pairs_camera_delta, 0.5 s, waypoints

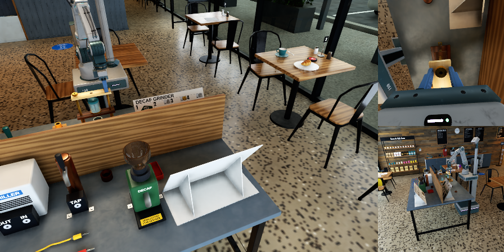R -467 -212 1396, 1 81 58, 36 54 -76, 38. Base. Camera 949, -1 -81 -58

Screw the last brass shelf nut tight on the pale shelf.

position x=+0 y=+0 z=+0 rotation rx=+0.1 ry=+7.7 rz=+5.6 grip=-38 | base forward=+0 left=+0 turn_left=+0.0
